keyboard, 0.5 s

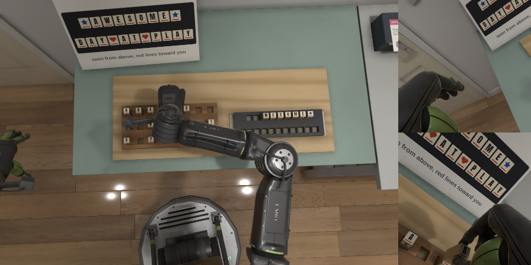R -99 936 232, 1 100 0, -4 0 100, 5, tips 15 32 124, 16 60 126, 7 43 69, -10 40 61, -21 40 55. L -461 817 59, 0 100 0, 20 0 -98, 96, tips 15 12 123, 21 -106 124, 4 -106 125, -13 -107 122, -28 -104 102. Base. Camera 1060, -1 99 15, 100 1 0

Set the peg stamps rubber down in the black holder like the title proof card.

R> d119 r7 s9 x5 middle 0 0 -5 ring 0 0 -3 little -1 1 -2 L> d1
